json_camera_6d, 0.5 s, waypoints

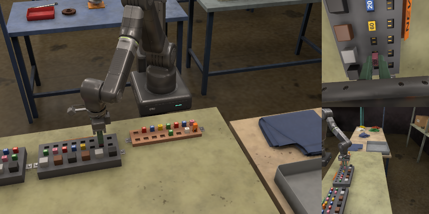R -228 121 1337, 0 80 60, -22 -59 78, 12. Base. Camera 971, 0 -80 -60
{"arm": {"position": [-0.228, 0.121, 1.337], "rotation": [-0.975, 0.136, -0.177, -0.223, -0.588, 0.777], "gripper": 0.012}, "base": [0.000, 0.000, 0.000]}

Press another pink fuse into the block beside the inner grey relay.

{"arm": {"position": [-0.228, 0.134, 1.347], "rotation": [-0.975, 0.136, -0.176, -0.222, -0.588, 0.778], "gripper": 0.000}, "base": [0.000, 0.000, 0.000]}
